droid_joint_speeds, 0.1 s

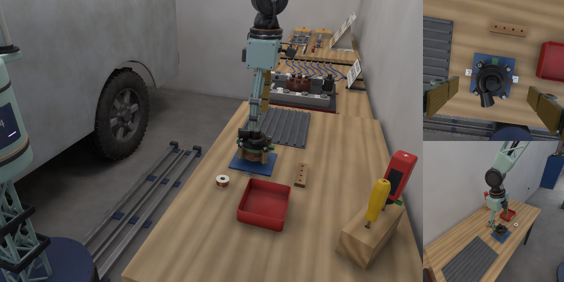R joints -22 53 89 -1 37 22, 843 322 171, 2 -1 -100, 1 -100 1, 138. Torso joints 333. Base. Camera 985 -552 568, -28 83 -49, 94 33 2

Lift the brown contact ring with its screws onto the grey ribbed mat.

[-0.01, 0.04, 0.01, 0.00, -0.05, 0.01, 0.21, 0.000, 0.000, 0.000, 0.00]
